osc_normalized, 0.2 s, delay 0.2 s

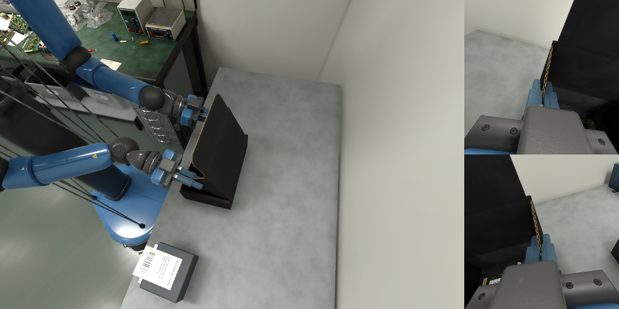R 579 -23 159, 95 -1 -31, -2 -100 -4, 6. L 560 203 159, 94 15 -32, 17 -98 4, 6. Base. Camera 758 -195 733, -19 44 -88, 94 33 -4

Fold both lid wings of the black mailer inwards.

[-0.028, -0.006, -0.040, 0.000, -0.114, 0.013, 0.92, -0.031, -0.003, -0.046, 0.014, -0.099, -0.018, 0.89, 0.000, 0.000, 0.000]
